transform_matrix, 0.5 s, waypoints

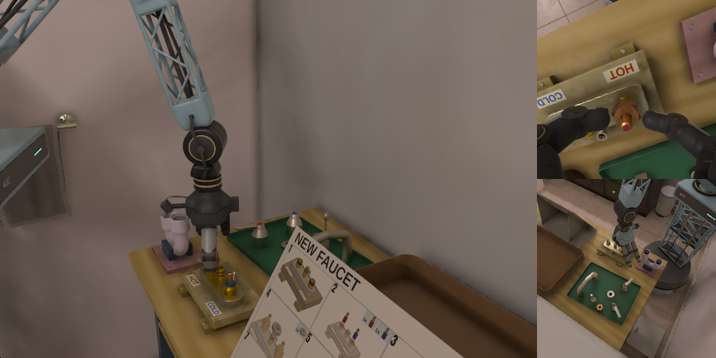R 582 -66 881, -1 0 -100, 5 100 0, 36, tips 0 -31 157, 30 123 159, 0 29 160, -30 121 160. Camera 597 -1047 1453, 11 93 -36, 99 -12 -1
matrix: -0.999 0.054 -0.005 0.582 0.054 0.999 0.001 -0.066 0.005 0.001 -1.000 0.881; gripper: 0.036; thumb: 0.000 -0.031 0.157; index: 0.030 0.123 0.159; middle: 0.000 0.029 0.160; ring: -0.030 0.121 0.160

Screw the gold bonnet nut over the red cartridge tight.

matrix: -0.998 0.058 -0.006 0.581 0.058 0.998 0.001 -0.067 0.006 0.001 -1.000 0.881; gripper: 0.027; thumb: 0.000 -0.028 0.158; index: 0.030 0.125 0.157; middle: 0.000 0.023 0.161; ring: -0.030 0.125 0.157
